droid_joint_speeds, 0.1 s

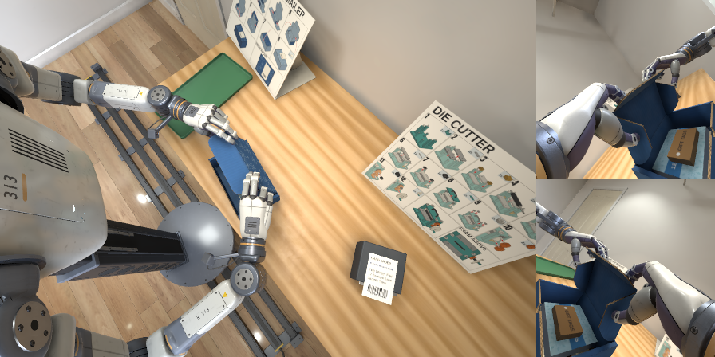R joints -12 23 -5 114 -77 48 102, 430 -93 179, 39 69 -61, 31 53 79, 65, tips 15 8 125, 24 90 125, 6 86 125, -10 40 66, -21 39 59. L joints -12 39 -23 120 -62 17 91, 418 76 179, 48 -63 -61, -37 48 -79, 68, tips 15 -6 124, 24 -90 125, 6 -88 125, -10 -40 66, -22 -39 59. Torso joints 800. Base. Camera 429 -281 798, 7 31 -95, 90 -42 -7

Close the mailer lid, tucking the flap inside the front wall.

[0.00, 0.00, 0.00, 0.00, -0.01, 0.00, 0.00, 0.50, 0.000, 0.000, 0.000, 0.000, -0.015, -0.006, 0.000, -0.010, 0.000, 0.000, 0.000, 0.000, -0.001, -0.002, -0.010, 0.00, 0.00, 0.01, -0.01, 0.01, 0.01, -0.01, 0.32, 0.000, 0.000, 0.000, 0.000, 0.000, 0.000, 0.000, 0.000, 0.000, 0.000, 0.000, 0.000, 0.000, 0.000, 0.000, 0.000, 0.000, 0.000, 0.00]
